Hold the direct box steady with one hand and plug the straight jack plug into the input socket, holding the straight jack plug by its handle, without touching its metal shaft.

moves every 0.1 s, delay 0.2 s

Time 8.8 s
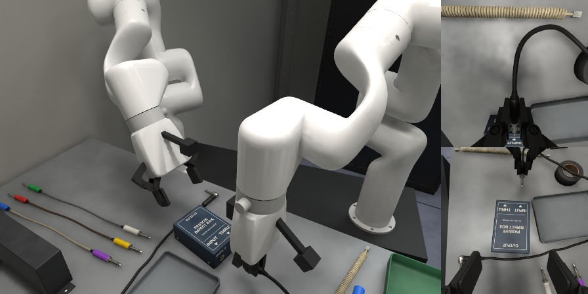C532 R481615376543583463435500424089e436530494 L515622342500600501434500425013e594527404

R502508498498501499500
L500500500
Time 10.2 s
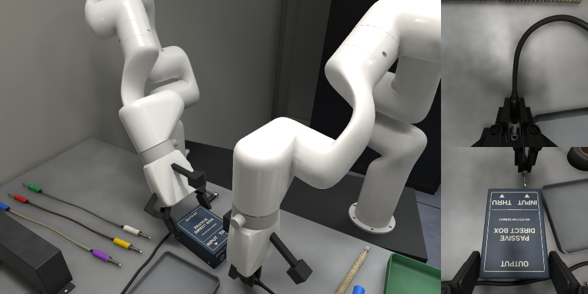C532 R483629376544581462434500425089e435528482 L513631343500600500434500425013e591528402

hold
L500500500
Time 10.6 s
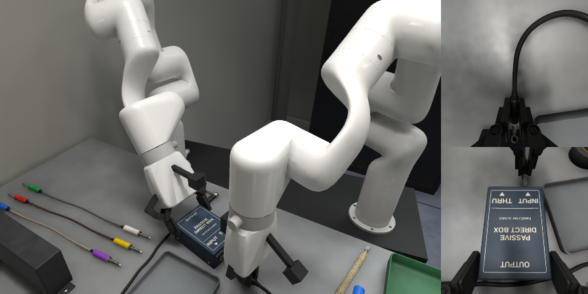C532 R483630376544581462434500425089e435528482 L512632343500600500434500425013e590528402

R500500500
hold
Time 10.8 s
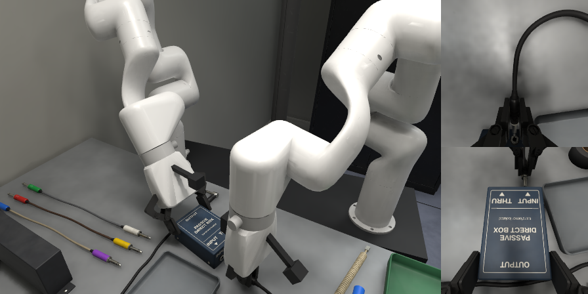C532 R483630376544581462434500425085e435528482 L512632344500600500434500425013e591528402

hold
hold
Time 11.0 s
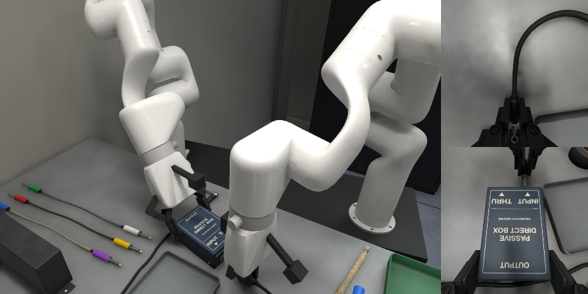C532 R483630376544581462434500425085e435528482 L512632343500600500434500425013e591528402

L499499500
L497499502
L495499503
L495500504
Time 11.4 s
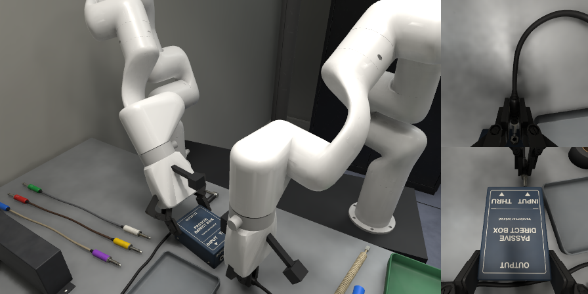C532 R483630376544581462434500425085e435528482 L512631344500600500434500425013e590528402

L496500504
L496500504
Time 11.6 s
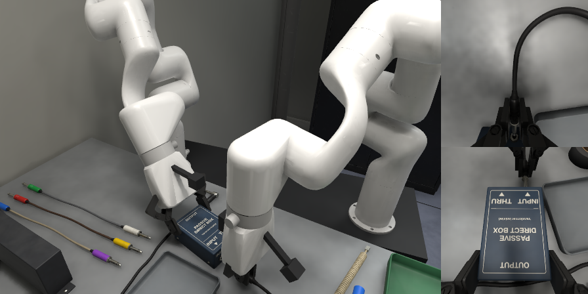C532 R483630376544581462434500425085e435528482 L511631344500600500434500425013e590529402

L496501504
L495500504
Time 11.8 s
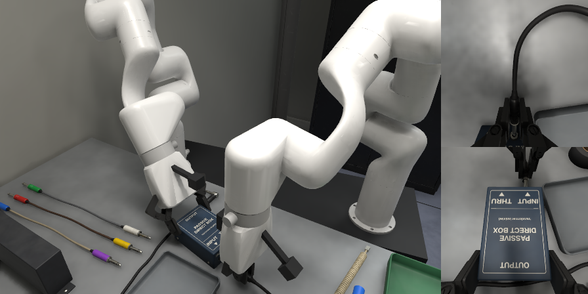C532 R483630376544582462434500425085e435528482 L510631345500600500434500425013e590529402

L495499504500501500500
R500501500 L495499504
